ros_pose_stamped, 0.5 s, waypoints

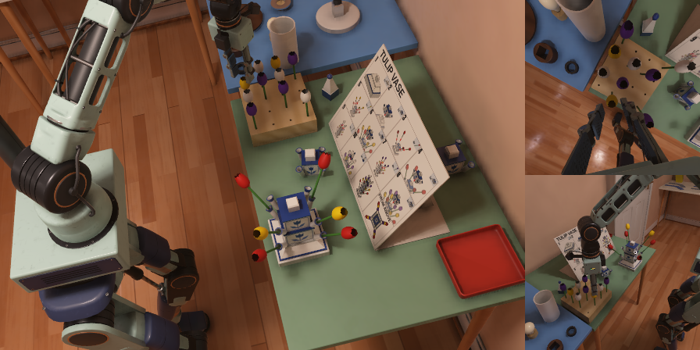R 423 436 131, 1 1 -100, 71 -70 0, 38. Base. Camera 407 -663 1212, 0 57 -82, 97 -19 -13
pose: {position: {x: 0.4229, y: 0.4359, z: 0.1312}, orientation: {x: -0.922, y: -0.388, z: -0.009, w: 0.003}}
gripper: {position: 0.0379}
base: {forward: 0.0000, left: 0.0000, turn_left: 0.000}

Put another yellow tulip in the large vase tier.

pose: {position: {x: 0.4232, y: 0.4372, z: 0.0939}, orientation: {x: -0.922, y: -0.388, z: -0.009, w: 0.002}}
base: {forward: 0.0001, left: 0.0000, turn_left: 0.000}
